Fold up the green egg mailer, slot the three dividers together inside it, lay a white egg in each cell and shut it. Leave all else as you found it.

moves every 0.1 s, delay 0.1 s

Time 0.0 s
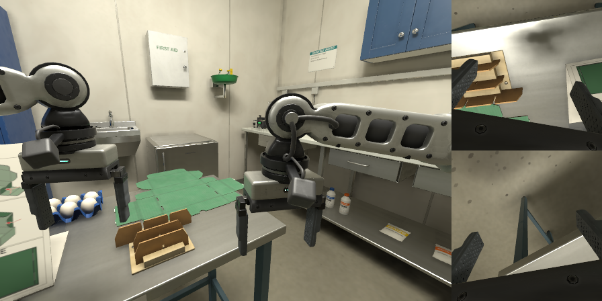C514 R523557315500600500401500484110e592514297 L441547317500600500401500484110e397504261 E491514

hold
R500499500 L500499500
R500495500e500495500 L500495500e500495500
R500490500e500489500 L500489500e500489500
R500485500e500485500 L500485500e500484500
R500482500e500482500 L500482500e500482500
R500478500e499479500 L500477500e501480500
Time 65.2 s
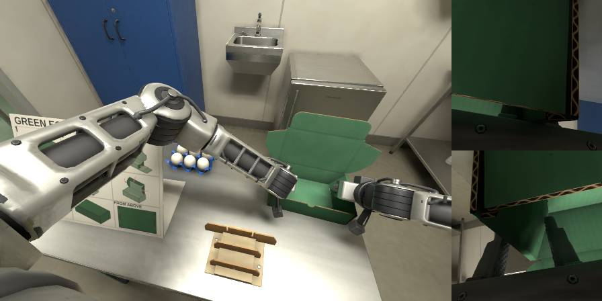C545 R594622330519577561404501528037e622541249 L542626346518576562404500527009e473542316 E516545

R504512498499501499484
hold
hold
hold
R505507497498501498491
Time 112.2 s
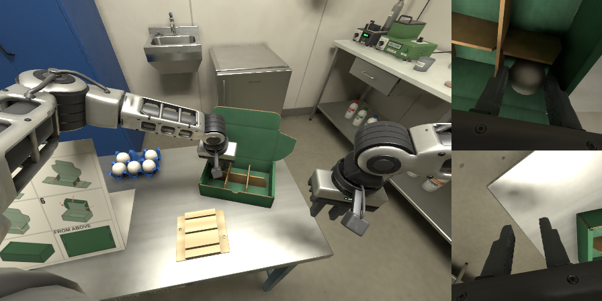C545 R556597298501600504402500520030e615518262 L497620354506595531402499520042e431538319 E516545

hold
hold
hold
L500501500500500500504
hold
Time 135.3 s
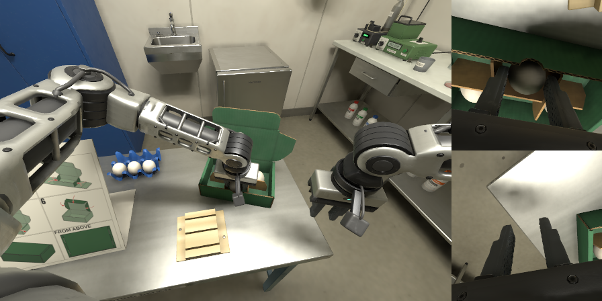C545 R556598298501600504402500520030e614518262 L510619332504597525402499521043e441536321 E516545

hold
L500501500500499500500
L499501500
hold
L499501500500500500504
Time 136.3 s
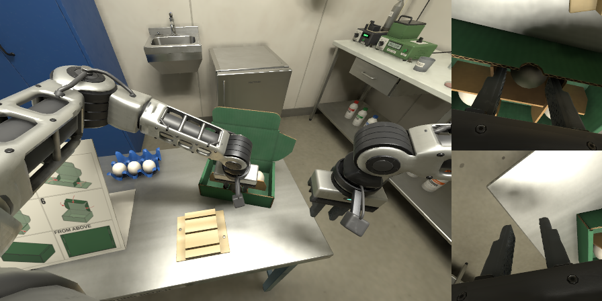C545 R556598298501600504402500520030e614518262 L510618333505597526402499520047e441535321 E516545

L496474501499502501500
L486479504498507502500
L475487508496511504500
Re500501500 L468494510495514505500e474488495
L465497510495516505500e473489493
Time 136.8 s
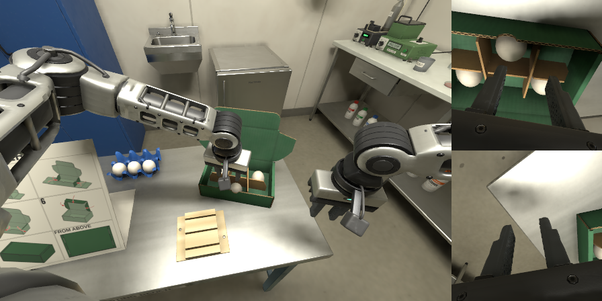C545 R556598298501600504402500520030e615518262 L502608335503598521405496532047e434529321 E516545

L465497511495516506500
L464497511494516506500
L464498511494517506500
L464498511495517506506
L464498512495516506500
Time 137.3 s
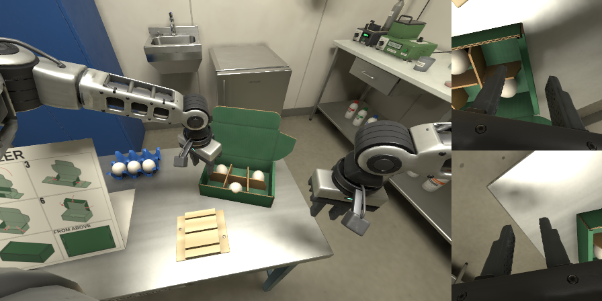C545 R557597298501600504402500520030e615518261 L480606341497600510423492563053e418525315 E516545

L464499512495516506500e486495493
L464499511494517506500
L465499511494517506500
L464500511495516506500
L464500511495516506500
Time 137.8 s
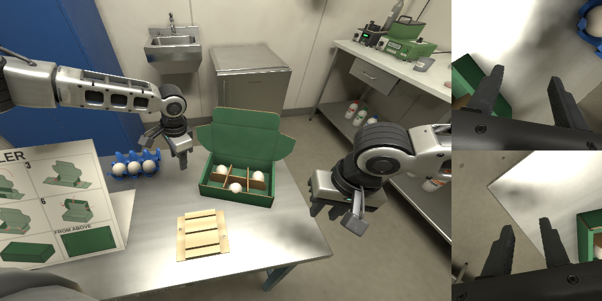C545 R556598298501600504402500520030e615518262 L460606348488599501447493584053e410524311 E516545

L464500511495517506500
L465500511495517506500
L464501511495516506500e494499496
L465501511495516505500e496496497
L472500510496513504500e497499498
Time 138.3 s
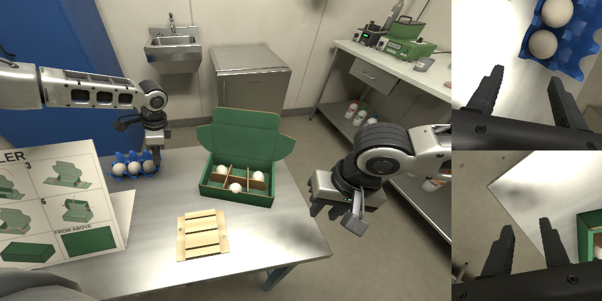C545 R556598298501600504402500520030e615518262 L440607354477597497476498597053e406524309 E516545

L481500506497509504500e499500499
L490500503
hold
L500500500500501500500
hold
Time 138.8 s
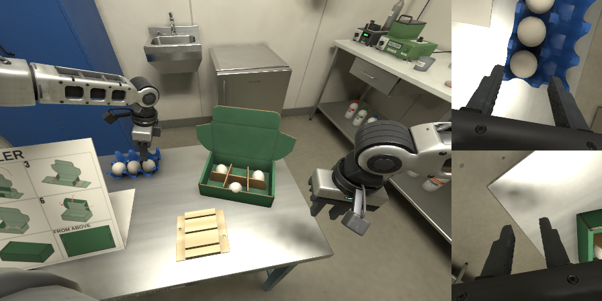C545 R556597298501600504402500519030e615518261 L435606356474596496484500599053e406523308 E516545

hold
L499506500
L498513500
L498521500
L497525499
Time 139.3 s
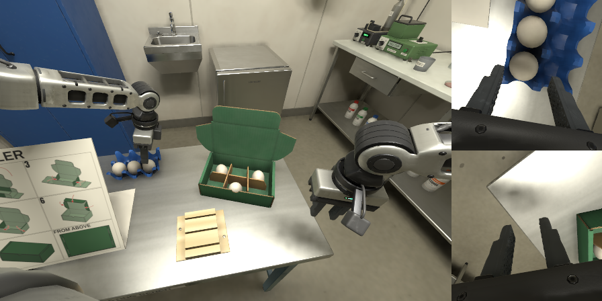C545 R556597298501600504402500520030e615518262 L434610356474596496485500599053e406524309 E516545

L497523499
L498519500
L499512500
L500505500
hold
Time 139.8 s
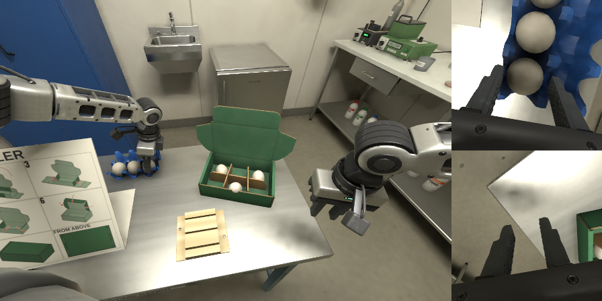C545 R556597298501600504402500520030e615518261 L433620355474596496485500599053e408530310 E516545

hold
L500500500500500500497
hold
L500500500500500500497
hold
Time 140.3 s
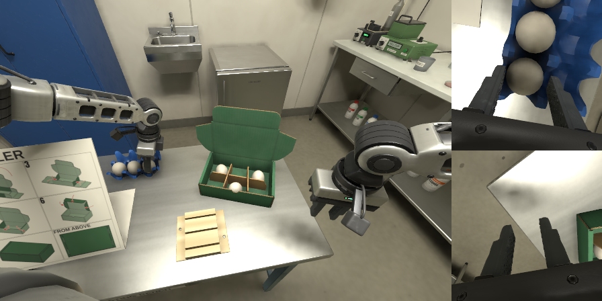C545 R556597298501600504402500520030e615518261 L433620355474596496485500599047e408530310 E516545

L500500500500500500497
hold
L500500500500500500497
hold
L500498500
L500491500
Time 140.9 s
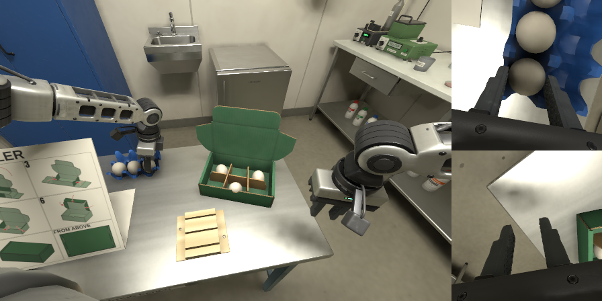C545 R556597298501600504402500520030e615518261 L433620355474596496485500599043e408530310 E516545

L500481500
L500472500500499500500
L502468500e494484495
L508471497501496499500
L514477495502492497500
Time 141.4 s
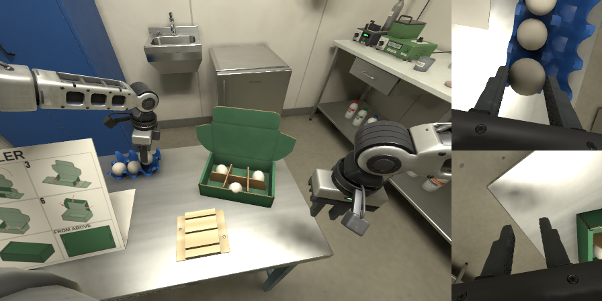C545 R556597298501600504402500520030e615518262 L435606355475597496482499598043e405524308 E516545

L521486493504488496500
L526493492505484495500
L529496491505483494500
L530497490505483494500
L530497490506483494500e503498502
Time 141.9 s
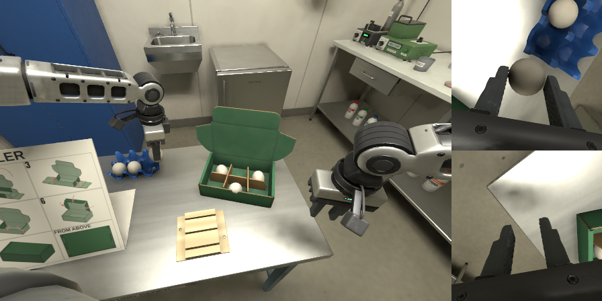C545 R556598298501600504402500520030e615518262 L449601350485599499454493589043e405523307 E516545

L530497490506483494500e505495503
L529498490505483494500
L529498491505483494500
L530500491506483494500
L529501490506483494500
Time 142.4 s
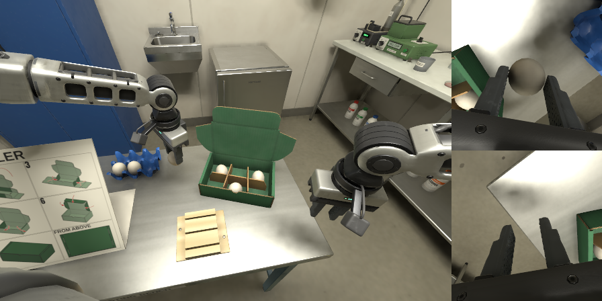C545 R556597298501600504402500520030e615518262 L465600345495600507428491568043e408522309 E516545

L529501490505483494500
L529502491505483494500
L530503491506483494500
L530503490506482494500e516502509
L530503490505482494500e519501510
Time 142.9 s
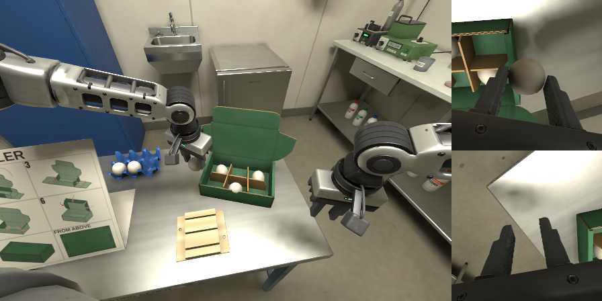C545 R556597298501600504402500520030e615518262 L480602340501599517410494544043e413523313 E516545

L528503491505484494500e519503509
L523503493505487495500e516505507
L516502494503490497500e511504505
L508500497501495498500e506501502
hold
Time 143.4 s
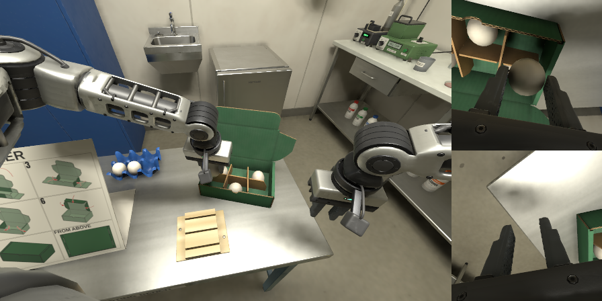C545 R556597298501600504402500520030e615518262 L492603336504597525402499520043e422524317 E516545

hold
hold
L501507500
L502516499
L502522499
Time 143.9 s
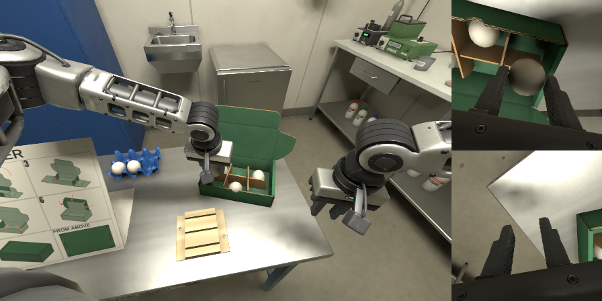C545 R557596298501600504402500520030e615518261 L493605336504597525402499520043e423526318 E516545

L502523500
L503518499501500500500
L504512499
L506506499
L506504499
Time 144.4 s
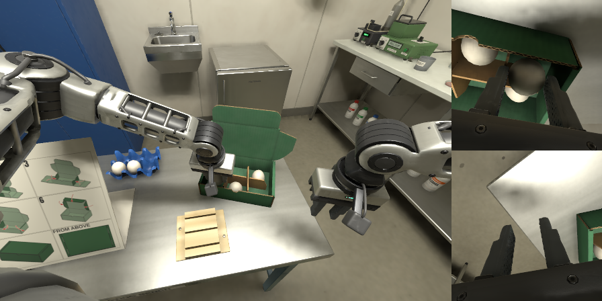C545 R556596298501600504402500520030e615518261 L495614336504597526402499520043e427531319 E516545

L502502500
L496500501
L492500501
L492501501
L496505500e500498500
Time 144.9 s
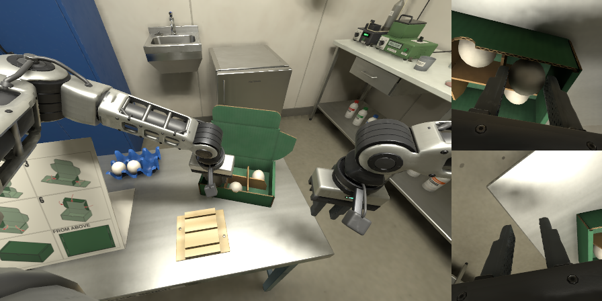C545 R556596298501600504402500520030e615518261 L493615336505597526402499520043e426531318 E516545

L499510500e504502501
L502511500
L502510500
L501506500
hold
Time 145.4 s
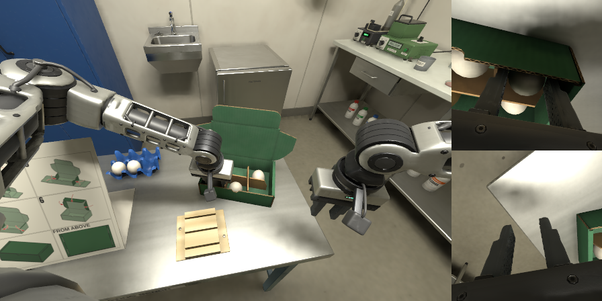C545 R556596298501600504402500520030e615518261 L493620336504597526402499520043e427533319 E516545

hold
L500500500500500500504
hold
hold
hold
L500499500
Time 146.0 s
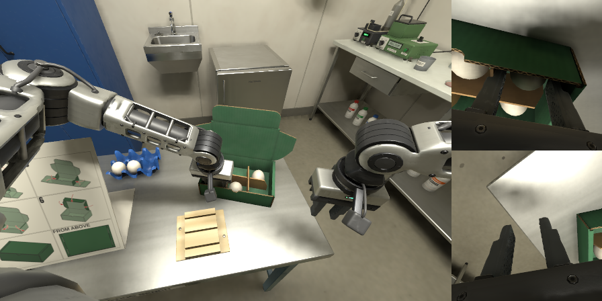C545 R556596298501600504402500520030e615518261 L493620336505597526402499520047e427533319 E516545

L500492500
L500483500
L499476500
L496474502499502501500
L487479509497507502500
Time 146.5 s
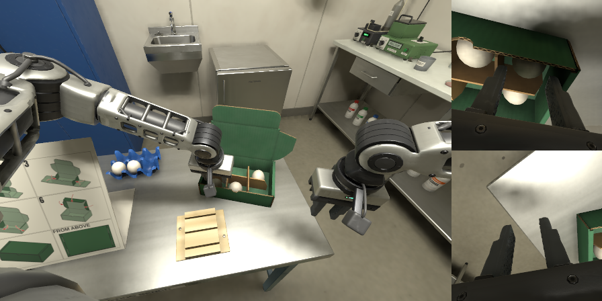C545 R556596298501600504402500520030e615518261 L493612336504597526402499520047e424528318 E516545

L477487515496512504500
L471493519495514505500e482490492
L469495520495516506500e483490492
L469495520495516506500
L468496520494516506500
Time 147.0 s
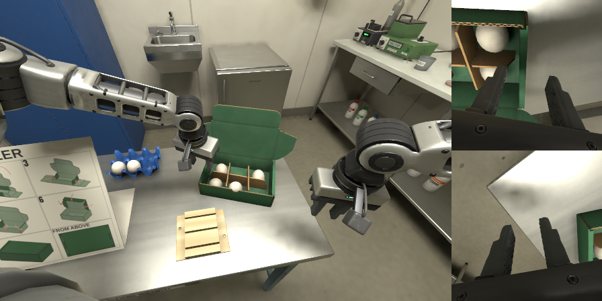C545 R556596298501600504402500519030e615518261 L479605345501599517410494544047e415523314 E516545

L468497519494517506500
L468497517495517506506
L467497513495517505500
L466498510495517506500
L466499508495516506500e491497494
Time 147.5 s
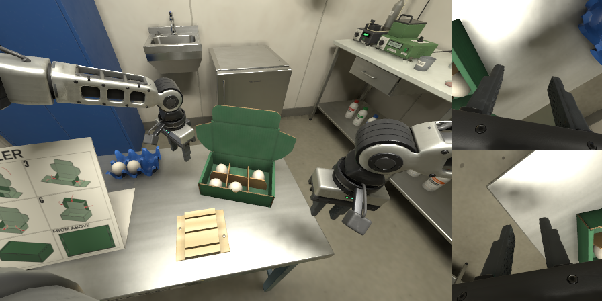C545 R556596298501600504402500520030e615518261 L461604354495600507429492570053e409524310 E516545

L466500505495516506500e493496495
L464501502495517506500
L464501500494517506500
L464501499495516506500
L464502497495516506500
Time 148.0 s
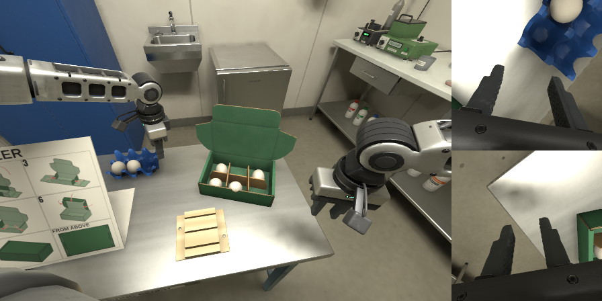C545 R557596298501600504402500520030e615517261 L442603356485599499455494589053e403523306 E516545

L464503496495516506500
L465502497495516505500
L472502498495513504500e493499494
L480501499497509503500e496496496
L490501499499505502500e498497498
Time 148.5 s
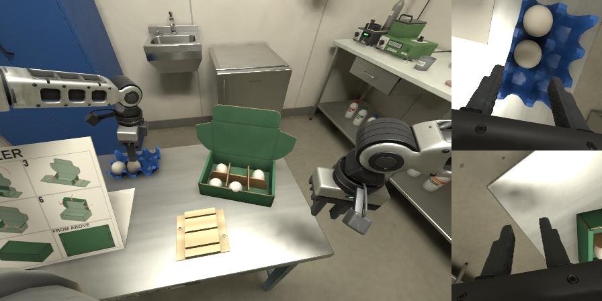C545 R557596298501600504402500520030e615518261 L425605354476597496480499598053e399524303 E516545

L497500499e499500499
Le500500500
hold
hold
hold
L500507500
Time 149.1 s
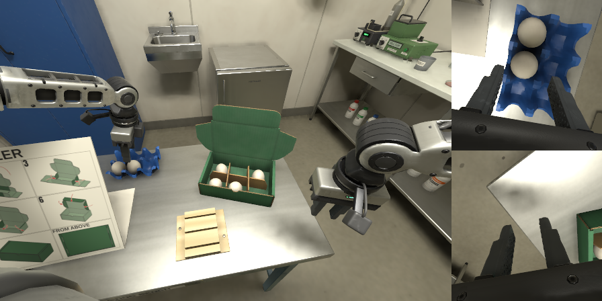C545 R556596298501600504402500520030e615517261 L422605354474596496485500599053e398523302 E516545

L499514500
L498520500e502511503
L497524500e502515503
L497524500e503513503
L498520500
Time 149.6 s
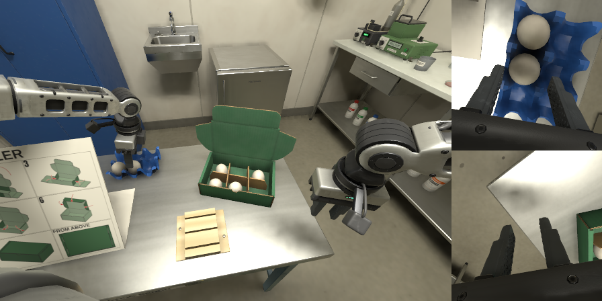C545 R556596298501600504402500520030e615518261 L421614354474596496484500599053e399528304 E516545

L498512500
hold
L500501500
L500500500500500500497
hold
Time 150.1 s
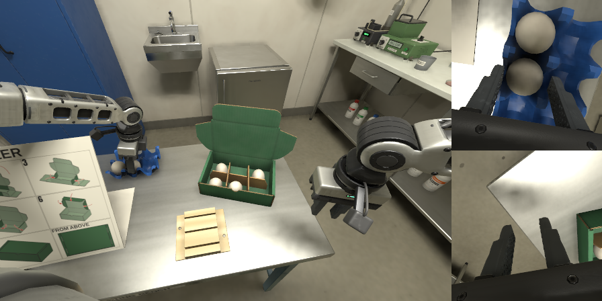C545 R556595298501600504402500520030e615517261 L421618354474597496484500599053e400529304 E516545

L500500500500500500497
hold
L500500500500500500497
hold
L500500500500500500497
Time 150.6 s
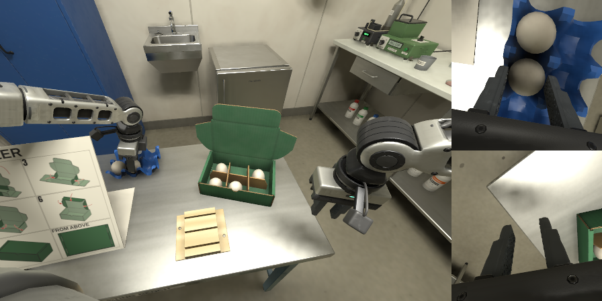C545 R556596298501600504402500520030e615517261 L421618354474597496484500599043e400529304 E516545

hold
L500498500
L500491500
L500481500
L501472500
L502467499500499500500
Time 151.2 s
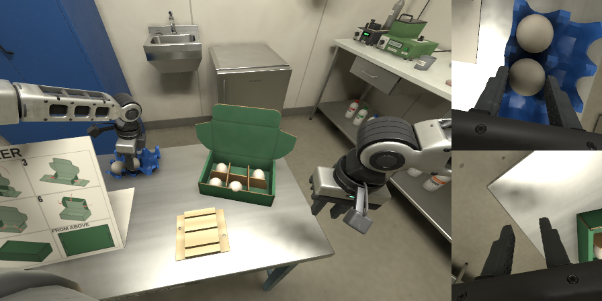C545 R556596298501600504402500520030e615517261 L421614354474597496485500599043e399528303 E516545

L513470497501496499500
L525478494502492498500
L539487491504488496500
L549493489505484495500e510494509
L553496488505483494500e515495513
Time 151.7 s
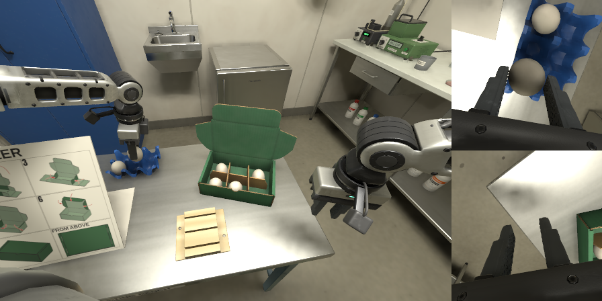C545 R556596298501600504402500520030e615517261 L434601350479598498470496595043e399523303 E516545

L553497488505483494500e516496513
L553498487506483494500
L553497488506483494500
L553498487505483494500
L553499488505482493500e525499515
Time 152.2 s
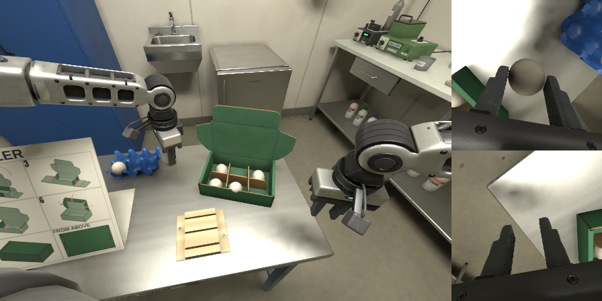C545 R556597298501600504402500520030e615518261 L463600344490599503441491580043e410523311 E516545

L553500488506482494500e527500515
L553500487506483494500e532499515
L553502487505483494500
L553502488506483494500
L552503488506482494500
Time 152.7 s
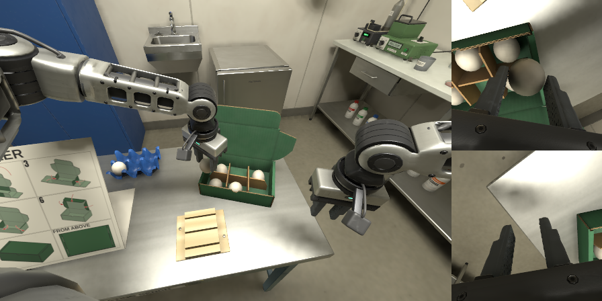C545 R556596298501600504402500520030e615518261 L493600337498599512417492555043e428524319 E516545

L552503488506482493500
L553503488506483493500e547504506
L551503488505484494500
L541502491504486495500
L529502493503490496500
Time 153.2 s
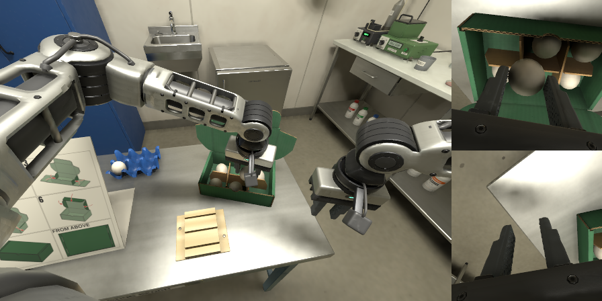C545 R556596298501600504402500520030e614517261 L521601330504597523403497526043e452527322 E516545

L515501496502495498500
hold
hold
hold
hold
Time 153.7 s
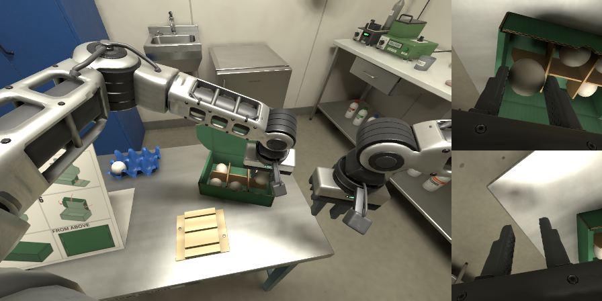C545 R556596298501600504402500520030e615517261 L527602329504597525402499519043e456528322 E516545

L499507500
L498515500
L498522501
L498524500
L500520500
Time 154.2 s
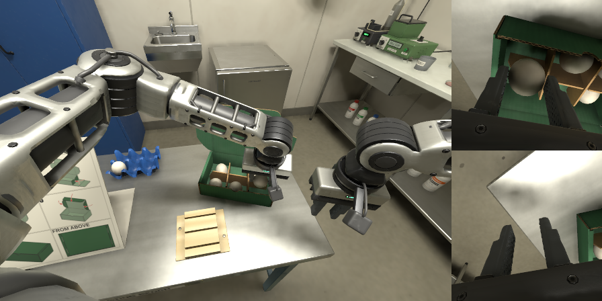C545 R556596298501600504402500520030e615517261 L527608329504597525402499519043e456531321 E516545

L502515499e504505499
L501513499
L500512500
L497513501
L498511501
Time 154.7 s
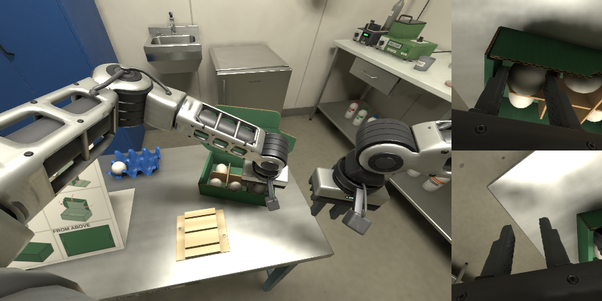C545 R556596298501600504402500520030e615518261 L527618329504597525402499519043e458537321 E516545

L498506500
hold
hold
L500501500500500500504
hold
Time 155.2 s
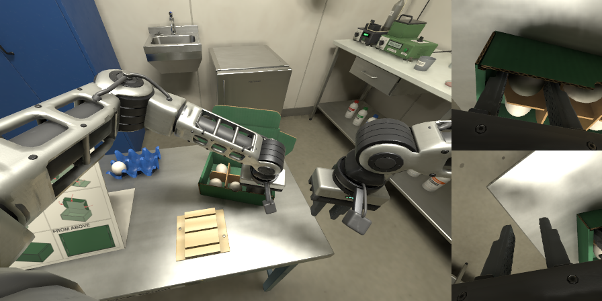C545 R556596298501600504402500520030e615518261 L526620329505597526402499519043e458538321 E516545

L500499500
L500491500
L500482501
L499476501
L494474501499500500500
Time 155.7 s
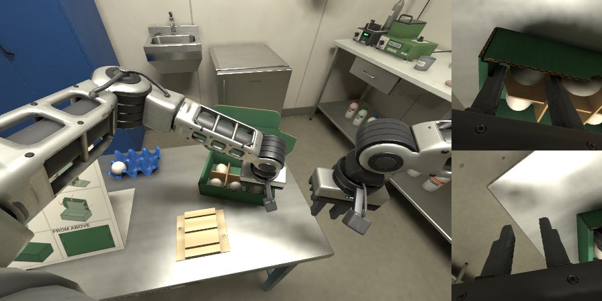C545 R556596298501600504402500520030e615518261 L526615329505597526402500519047e456534321 E516545

L479480504497498500500e477485502
Re500500500 L462489508495497500500e463488501
L453495510494496500500e455491499
L450497510493496501500
L449496511493496501500
